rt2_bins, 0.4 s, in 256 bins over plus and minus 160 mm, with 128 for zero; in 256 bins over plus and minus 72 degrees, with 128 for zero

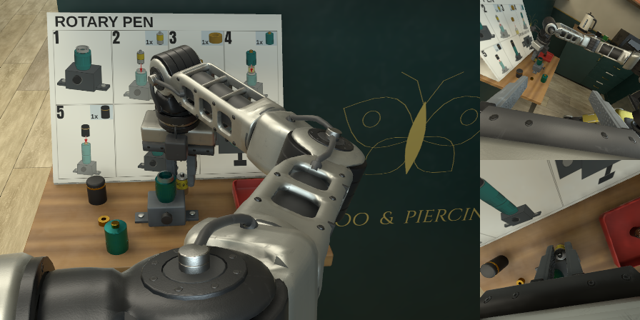R 592 -282 51, 17 -5 -98, -28 -96 0, 19. L 471 105 276, -4 -94 -34, -98 -3 19, 110. Camera -119 -195 533, 82 -21 -53, -22 -97 5

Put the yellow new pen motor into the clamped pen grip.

0 113 141 182 128 128 141 254 128 128 128 128 128 128 0
